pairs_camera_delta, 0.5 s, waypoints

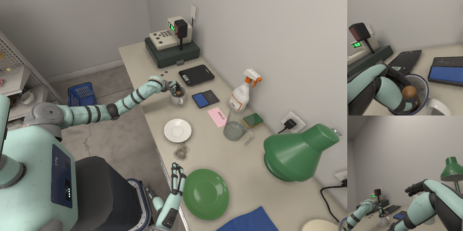R -32 172 427, -33 -48 81, 76 -65 -8, 81, tips 13 -10 103, 18 89 104, 3 90 105. L 29 -138 936, 47 55 69, -31 83 -46, 27, tips 13 -18 104, 18 -58 106, 4 -58 105. Camera 757, -2 -58 -82

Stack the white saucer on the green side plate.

R: position x=+0 y=+0 z=+0 rotation rx=+0.0 ry=+0.0 rz=+0.0 | L: position x=-8 y=-10 z=-42 rotation rx=+2.0 ry=+1.7 rz=+1.2 grip=+4 thumb thumb_x=+0 thumb_y=+0 thumb_z=+0 index index_x=+0 index_y=-3 index_z=-1 middle middle_x=+0 middle_y=-2 middle_z=+1
